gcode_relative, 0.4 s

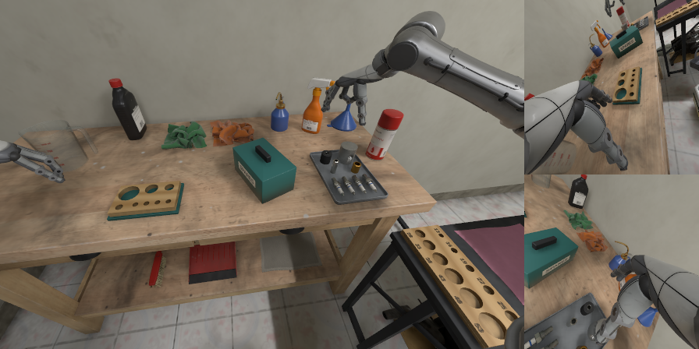R 681 -327 362, 0 0 -100, 86 50 0, 104, tips 9 -10 133, 26 112 135, 6 113 135, -12 43 86. L 539 474 303, 0 0 -100, -58 82 0, 104, tips 9 10 133, 25 -112 135, 6 -113 135, -11 -113 131. Base. Head -8 42. Camera 138 -11 648, 73 -10 -67, -14 -99 0

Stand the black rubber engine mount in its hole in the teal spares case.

T1 G91 G1 X0.6 Y0.3 Z-1.9 A0.0 B0.0 C0.0 S100.7
T1 M100 (thumb) 0.5 4.4 0.9
T1 M100 (index) -0.1 -3.6 1.0
T1 M100 (middle) -0.1 -2.9 0.0
T1 M100 (ring) 0.3 0.1 -2.2
